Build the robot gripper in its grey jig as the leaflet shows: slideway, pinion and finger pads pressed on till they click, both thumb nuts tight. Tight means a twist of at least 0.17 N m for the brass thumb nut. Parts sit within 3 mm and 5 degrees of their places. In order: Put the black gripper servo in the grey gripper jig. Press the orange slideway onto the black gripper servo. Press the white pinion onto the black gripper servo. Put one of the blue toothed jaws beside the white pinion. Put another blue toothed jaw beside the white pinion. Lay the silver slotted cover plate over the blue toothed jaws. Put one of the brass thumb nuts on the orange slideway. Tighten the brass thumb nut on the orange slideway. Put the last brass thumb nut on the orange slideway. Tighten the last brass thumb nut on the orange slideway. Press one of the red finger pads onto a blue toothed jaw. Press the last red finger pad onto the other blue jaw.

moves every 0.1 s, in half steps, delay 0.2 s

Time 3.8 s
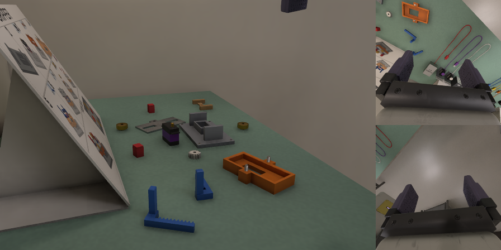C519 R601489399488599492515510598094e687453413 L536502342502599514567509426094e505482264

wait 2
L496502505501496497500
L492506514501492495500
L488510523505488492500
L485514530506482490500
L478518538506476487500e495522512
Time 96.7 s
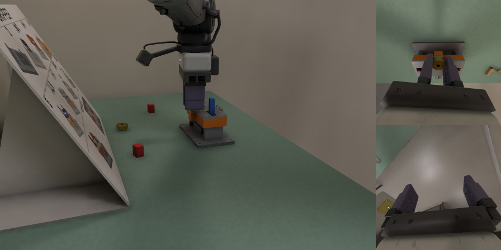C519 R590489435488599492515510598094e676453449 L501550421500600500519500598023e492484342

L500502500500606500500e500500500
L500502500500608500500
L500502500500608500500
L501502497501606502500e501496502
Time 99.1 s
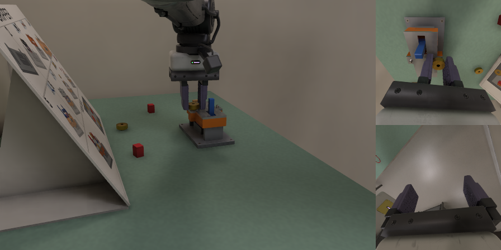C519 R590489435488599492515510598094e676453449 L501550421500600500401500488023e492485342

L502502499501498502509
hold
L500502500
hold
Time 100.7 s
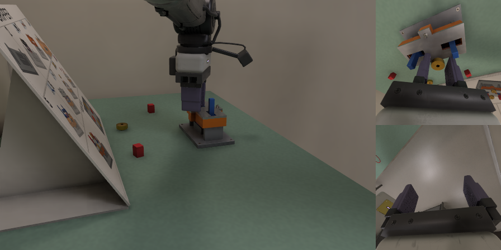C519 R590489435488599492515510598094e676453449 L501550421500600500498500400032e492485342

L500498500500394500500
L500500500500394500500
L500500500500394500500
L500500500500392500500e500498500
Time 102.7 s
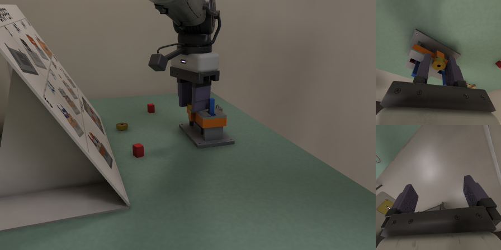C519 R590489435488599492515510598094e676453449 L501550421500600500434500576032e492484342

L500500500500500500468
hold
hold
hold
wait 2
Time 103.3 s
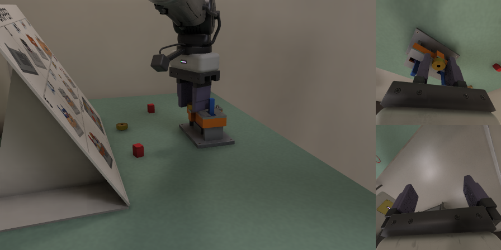C519 R590489435488599492515510598094e676453449 L501550421500600500434500575025e492484342

L500500500500504500500
L500500500500536500500
L500500500500578500500
L500500500500602500500
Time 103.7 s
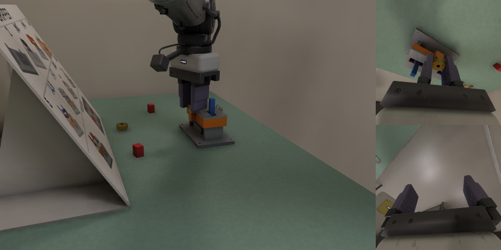C519 R590489435488599492515510598094e676453449 L501550421500600500450500587023e492484342

L500500500500608500500
L500500500500608500500e501494502
L500500500500606500500
L502500499500606500500
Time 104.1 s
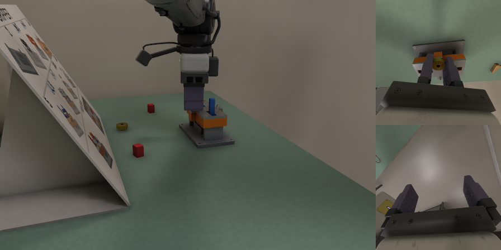C519 R590489435488599492515510598094e676454449 L501550421500600500529500596023e492484342

L502500499500608500500
L500500500500608500500
L500500500500606500500e500498500
L499500498500606500500
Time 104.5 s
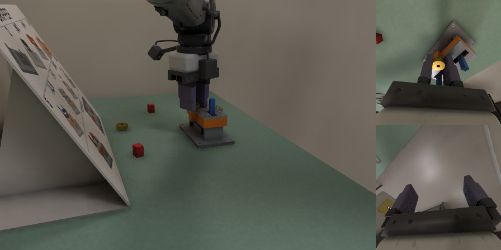C519 R590489435488599492515510598094e676454449 L501550421500600500590500544023e492485342

L499500498500606500500
L500500500500606500500e500500500
L500500500500606500500
L500500500500606500500
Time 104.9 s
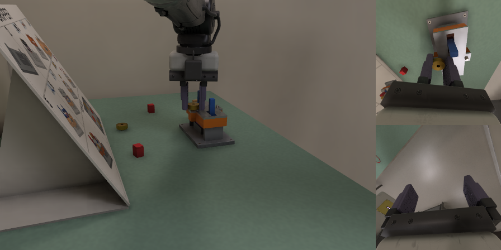C519 R590489435488599492515510598094e676453449 L501550421500600500594500465023e492485342

L499500498500606500500e501496502
L499500498500608500500
L500500500500608500500
L500500500500606500500
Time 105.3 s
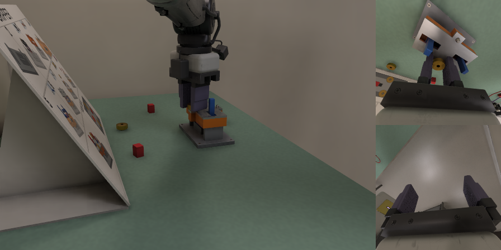C519 R590489435488599492515510598094e676454449 L501550421500600500539500408023e492484342

L500500500500606500500
L500500500500606500500e500498500
L500500500500608500500
L500500500500608500500
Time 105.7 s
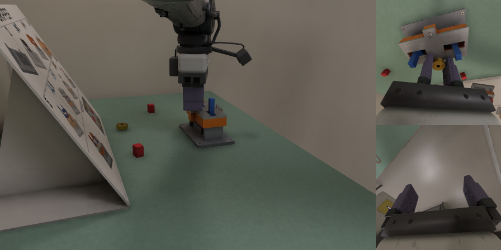C519 R590489435488599492515510598094e676453449 L501550421500600500460500409023e492485342

L500500500500606500500e501496502
L500500500500606500500
L500500500500604500500
L500500500500570500500
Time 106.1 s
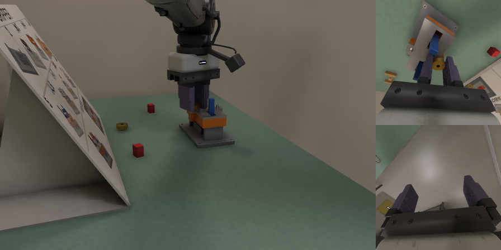C519 R590489435488599492515510598094e676454449 L501550421500600500406500466023e492484342

L500500500500528500500
hold
hold
L500500500500500500510
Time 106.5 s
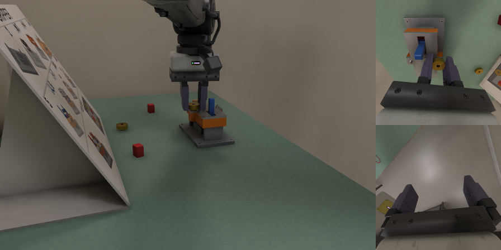C519 R590489435488599492515510598094e676453449 L501550421500600500401500488023e492485342

L500500500500500500509
hold
hold
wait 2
L500500500500496500500
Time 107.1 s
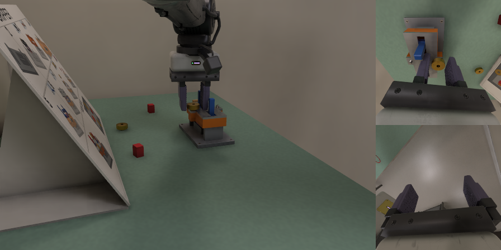C519 R590489435488599492515510598094e676453449 L501550421500600500401500488032e492485342

L500500500500464500500
L500500500500424500500
L500500500500404500500e501492502
L500500500500400500500
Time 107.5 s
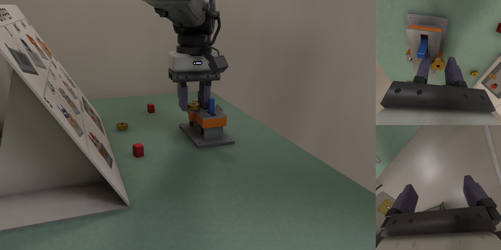C519 R590489435488599492515510598094e676453449 L501550421500600500408500460032e492485342

L500500500500400500500
L500500500500398500500
L500500500500398500500
L500500500500398500500
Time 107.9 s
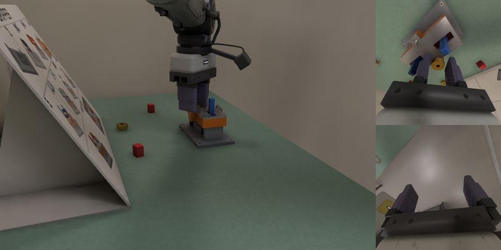C519 R590489435488599492515510598094e676454449 L501550421500600500462500407032e492485342

L500500500500398500500e501492502
L500500500500400500500
L500498500500400500500
L500500500500398500500
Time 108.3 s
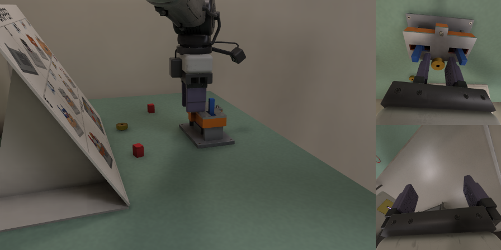C519 R590489435488599492515510598094e676454449 L501550421500600500538500407032e492484342

L500500500500398500500
L500500500500398500500
L500500500500398500500e500496500
L500500500500400500500
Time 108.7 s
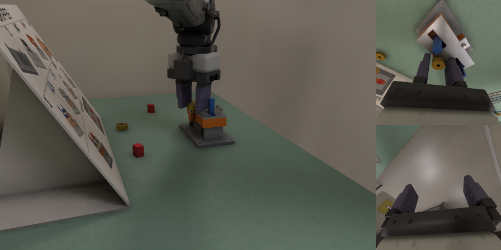C519 R590489435488599492515510598094e676454449 L501550421500600500592500461032e492485342

L500500500501400502500
L502500499501398502500
L502500499500398500500e501492502
L500500500500398500500
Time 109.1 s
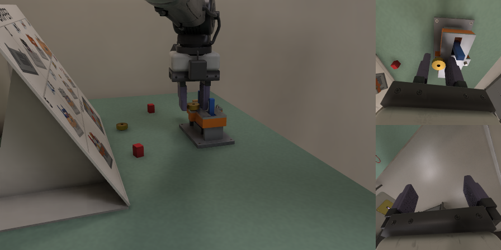C519 R590489435488599492515510598094e676453449 L501550420500600500589500545032e492485342

L498498501500398500500
L500500500500400500500
L500500500500398500500
L500500500500398500500
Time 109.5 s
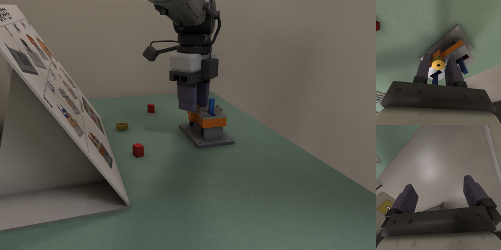C519 R590489435488599492515510598094e676453449 L501550421500600500532500595032e492484342

L500500500500400500500e501494502
L500500500500402500500
L500498500500434500500
L500500500500474500500
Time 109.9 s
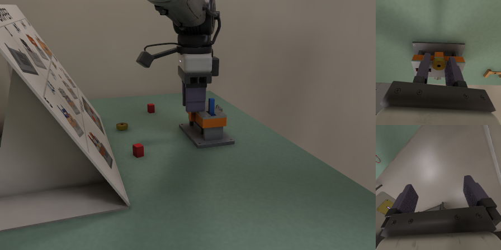C519 R590489435488599492515510598094e676454449 L501550421500600500460500592032e492484342

hold
hold
L500500500500500500468
hold
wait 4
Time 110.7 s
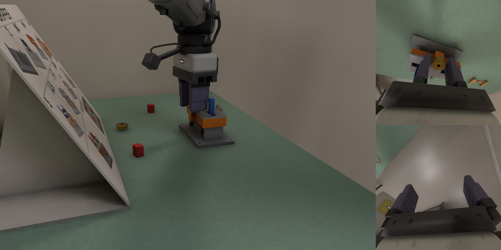C519 R590489435488599492515510598094e676454449 L501550421500600500455500590032e492484342

hold
hold
L500500500500504500500
L500500500500536500500
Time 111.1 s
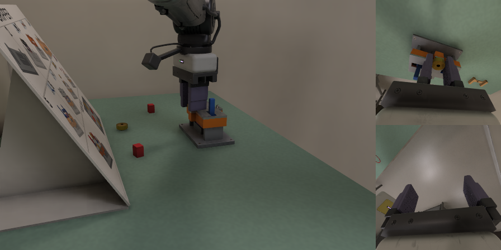C519 R590489435488599492515510598094e676454449 L501550421500600500456500590024e492484342

L500500500500574500500
L500500500500594500500
L500500500500600500500e500498500
L500500500500600500500
